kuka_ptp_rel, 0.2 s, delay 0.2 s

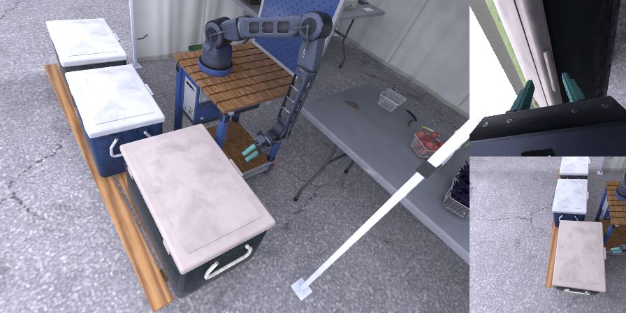R joints -107 60 -12 117 -73 51 83, 272 477 405, 87 -3 -50, -50 2 -87, 56. Camera 1043 1151 1444, -50 -48 -72, -81 56 18

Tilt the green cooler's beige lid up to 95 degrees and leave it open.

PTP_REL {A1 -1.37, A2 4.36, A3 -2.05, A4 -2.03, A5 0.34, A6 3.10, A7 1.76}
GRIP(29.4)
